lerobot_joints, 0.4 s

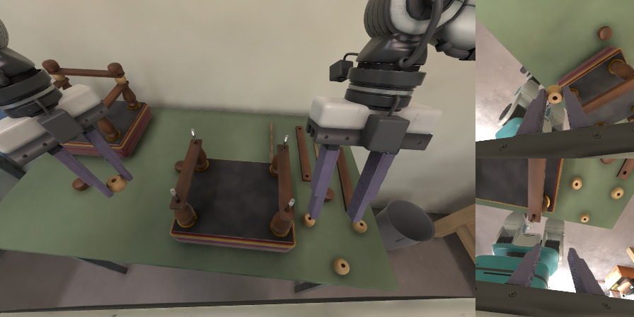R joints 103 47 -88 120 -52 98 -98, 267 -157 248, -41 6 -91, -9 -100 -2, 52. L joints 108 65 -99 119 -66 88 -71, 348 228 215, -14 -20 -97, 81 -59 0, 32. Torso joints 378. Base. Camera 145 -2 540, 62 -2 -79, -3 -100 0
{"right_j1.pos": 102.5, "right_j2.pos": 46.8, "right_j3.pos": -88.2, "right_j4.pos": 120.0, "right_j5.pos": -52.5, "right_j6.pos": 97.9, "right_j7.pos": -98.3, "right_grip.pos": 41, "left_j1.pos": 108.1, "left_j2.pos": 64.5, "left_j3.pos": -98.7, "left_j4.pos": 119.5, "left_j5.pos": -66.1, "left_j6.pos": 88.2, "left_j7.pos": -71.5, "left_grip.pos": 25, "t1.pos": 378.1, "forward.pos": 0.0, "left.pos": 0.0, "turn_left.pos": 0.0}

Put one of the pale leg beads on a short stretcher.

{"right_j1.pos": 90.5, "right_j2.pos": 59.5, "right_j3.pos": -96.8, "right_j4.pos": 126.2, "right_j5.pos": -66.7, "right_j6.pos": 93.9, "right_j7.pos": -109.0, "right_grip.pos": 41, "left_j1.pos": 112.0, "left_j2.pos": 51.4, "left_j3.pos": -94.3, "left_j4.pos": 120.1, "left_j5.pos": -59.0, "left_j6.pos": 86.3, "left_j7.pos": -57.7, "left_grip.pos": 0, "t1.pos": 377.4, "forward.pos": 0.0, "left.pos": 0.0, "turn_left.pos": 0.0}
